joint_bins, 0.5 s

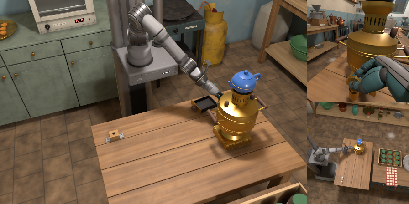R joints 17 37 45 116 5 -12 17, 500 269 955, -1 64 -77, 100 1 0, 3, tips 13 31 105, 18 46 105, 4 47 105. Torso joints 586. Base. Camera 1352 -336 1867, -70 22 -68, 33 94 -4

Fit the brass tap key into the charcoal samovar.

128 129 128 128 128 127 128 13 128 124 129 128 131 129 128 130 128 128 128 128 128
